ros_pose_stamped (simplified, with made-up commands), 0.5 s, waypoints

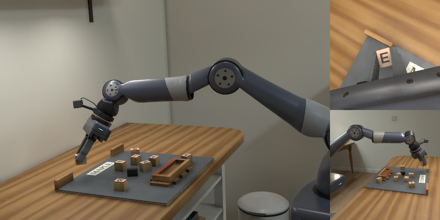R 745 352 85, 33 47 -82, 80 -60 -2, 23. Camera -229 1290 485, 56 -81 -20, -83 -56 -5
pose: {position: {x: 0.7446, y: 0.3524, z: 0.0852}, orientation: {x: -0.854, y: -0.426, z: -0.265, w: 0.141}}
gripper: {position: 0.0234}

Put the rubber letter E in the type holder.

pose: {position: {x: 0.6740, y: 0.3215, z: 0.0904}, orientation: {x: -0.691, y: -0.657, z: -0.210, w: 0.215}}
gripper: {position: 0.0147}
